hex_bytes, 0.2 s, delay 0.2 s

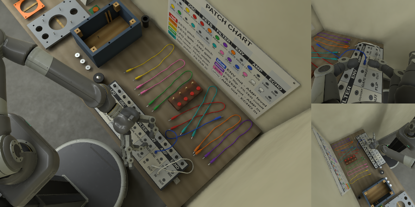R -39 1044 190, 70 48 -54, -59 -4 -81, 24, tips 0 -24 158, 30 124 157, 0 23 160, -30 124 157. Base. Camera 1184, -2 95 32, 100 2 0

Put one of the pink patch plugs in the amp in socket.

7E167469D8C06A75CDD90800800800800800800800800800800800800800800800
